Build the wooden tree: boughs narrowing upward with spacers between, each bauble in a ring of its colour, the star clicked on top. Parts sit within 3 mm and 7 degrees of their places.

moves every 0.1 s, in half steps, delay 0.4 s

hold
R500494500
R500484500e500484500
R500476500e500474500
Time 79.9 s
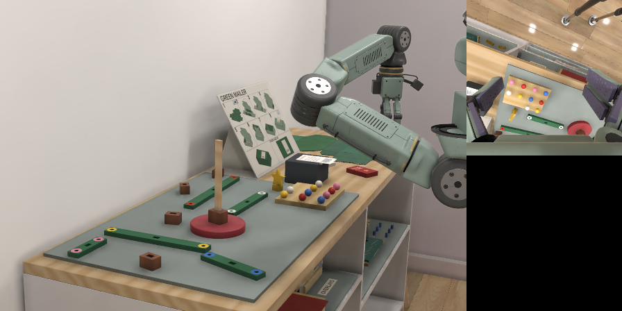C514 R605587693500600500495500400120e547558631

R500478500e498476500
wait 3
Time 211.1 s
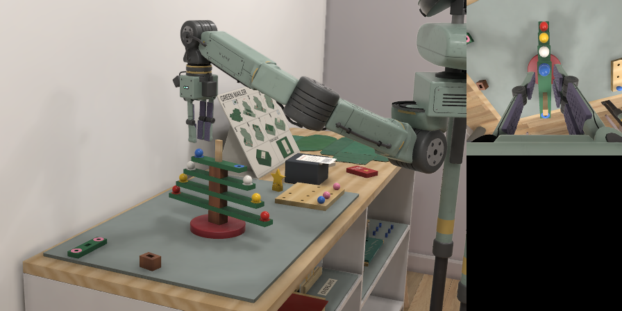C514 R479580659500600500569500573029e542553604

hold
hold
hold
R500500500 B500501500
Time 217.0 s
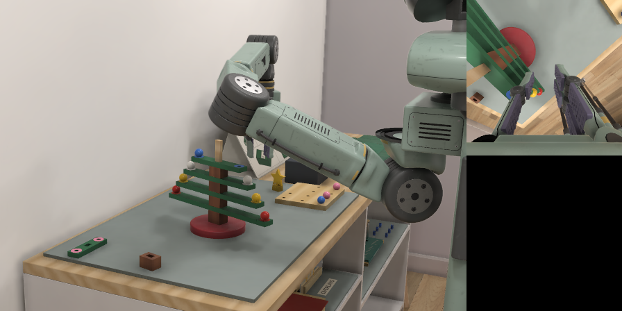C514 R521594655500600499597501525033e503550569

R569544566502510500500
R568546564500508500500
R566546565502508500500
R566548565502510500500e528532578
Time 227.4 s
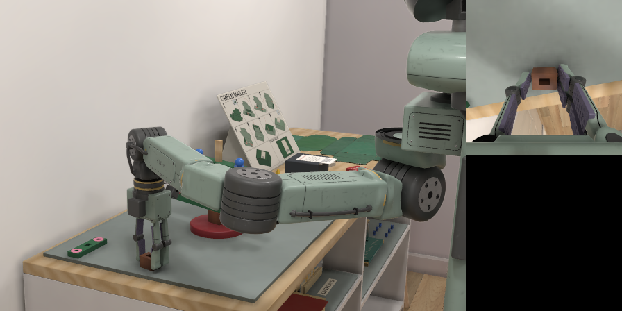C514 R457636585500600500580500439038e509581511

R501478504
R504452509
R514432526500502500500
R524424542
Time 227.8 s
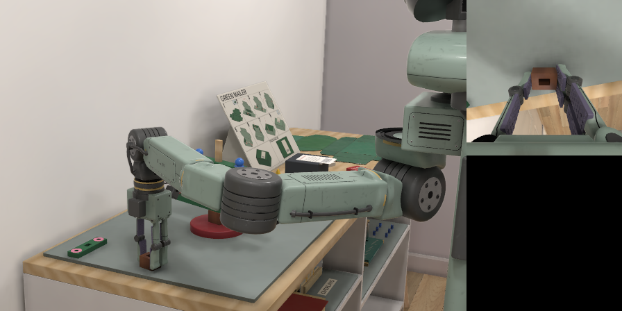C514 R457636585500600500580500440037e509581511

R529422555500502500500
R532424560500502500500
R532430560500502500500
R532432560500502500500
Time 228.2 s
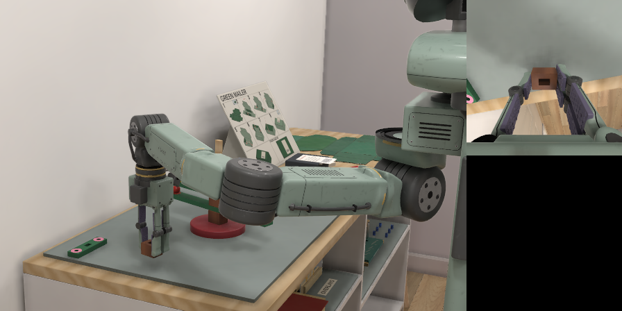C514 R459625589500600500579500439037e508574515

R533432564500502500500
R536430566500502500500
R535432564500502500500
R535434562500502500500
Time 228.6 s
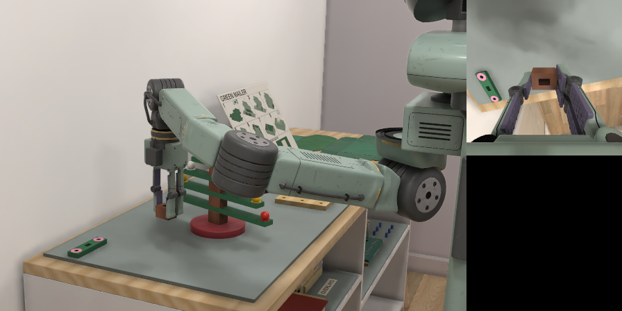C514 R467609602500600500578500438037e505565524

R536436566500502500500
R538436569500502500500
R539442571500502500500
R541446573500504500500
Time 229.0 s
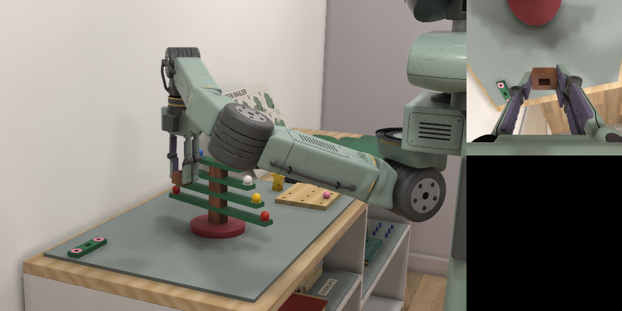C514 R474593617499600500577500437037e504556537

R544452576
R543462572502502500500
R534482558502504500500
R523500540502504500500
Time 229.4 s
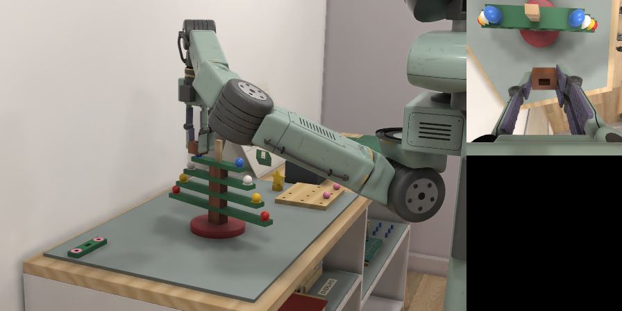C514 R483580632500600499576500435037e505548552

R511504520
R504502507
hold
hold
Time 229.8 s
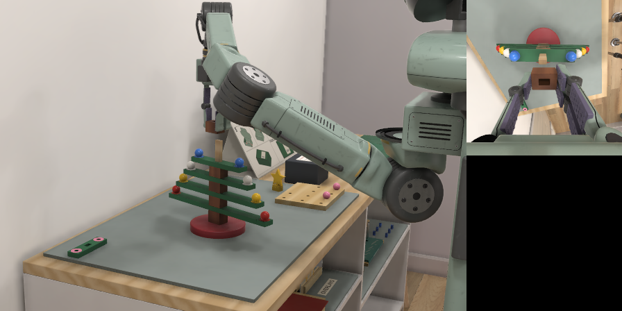C514 R491574646500600499574500433037e506545564

R500502498
R500506498
R500510500
R500510500
R500510500
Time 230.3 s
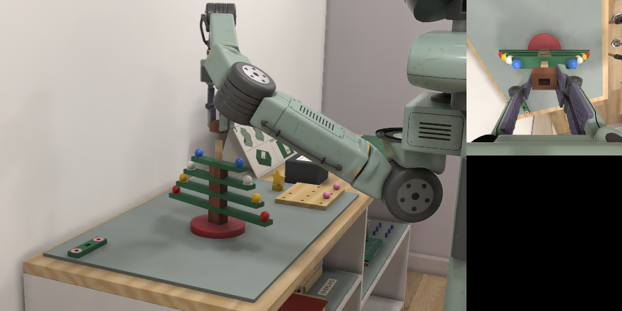C514 R492574647500600500574500433037e506545564

R500510500
R500510500
R500510500
R500510500
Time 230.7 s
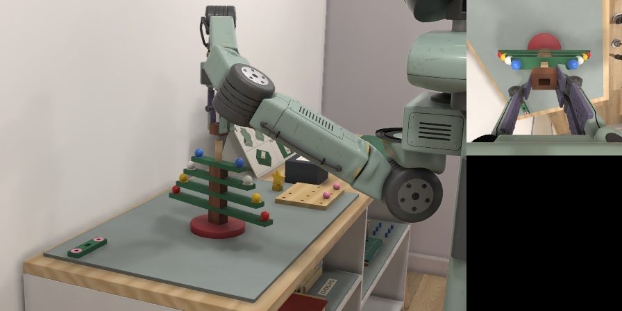C514 R492576647500600500574500433037e505546563

R500510500
R500510500
R500510500
R500508500
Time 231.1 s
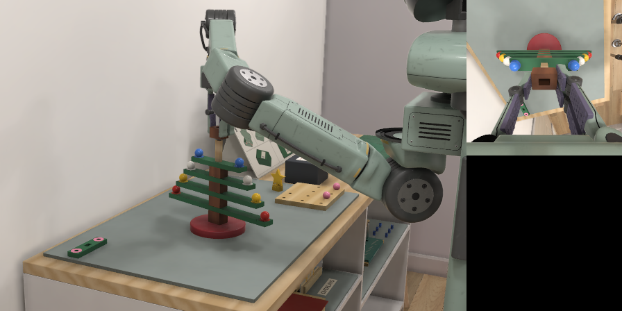C514 R492578647500600500574500433037e505547563

hold
hold
hold
R500516500
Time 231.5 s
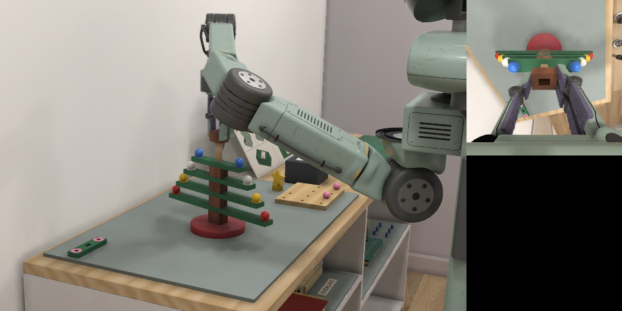C514 R492580647500600500574500433037e504548562

R500534500
R500544500
R500542500
R500534500
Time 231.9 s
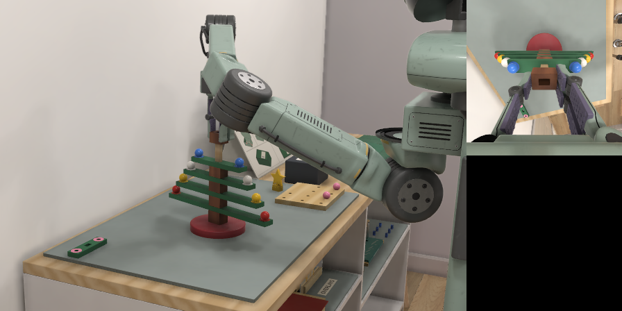C514 R492582647500600500574500433037e504548562

R500522500
hold
R500502500500500500511
hold
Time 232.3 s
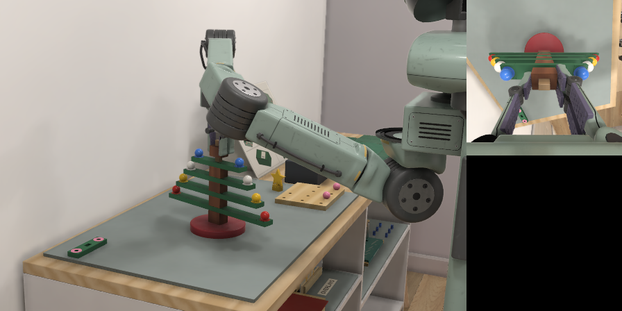C514 R492591647500600500574500433037e502552561

hold
hold
hold
hold
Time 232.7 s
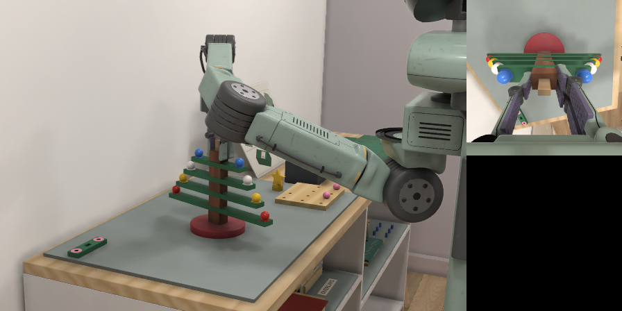C514 R492592647500600500574500433043e502553560

R498476498
R492458494
R468464475500496500500
R436488455500494500500
R422514448500492500500
